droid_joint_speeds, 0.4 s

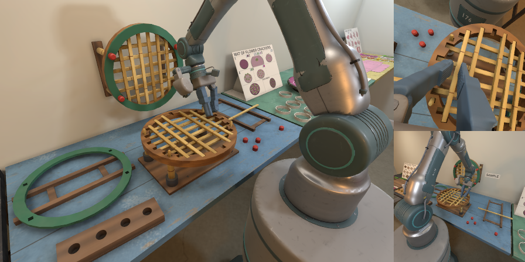R joints -3 32 101 0 77 -6, 456 23 162, -51 -3 -86, -15 99 5, 15. Torso joints 160. Base. Camera -92 427 516, 71 -45 -54, -53 -85 0

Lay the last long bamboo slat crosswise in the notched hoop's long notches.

[0.12, 0.00, -0.14, -0.53, 0.03, -0.78, 0.84, 0.000, 0.000, 0.000, 0.000]
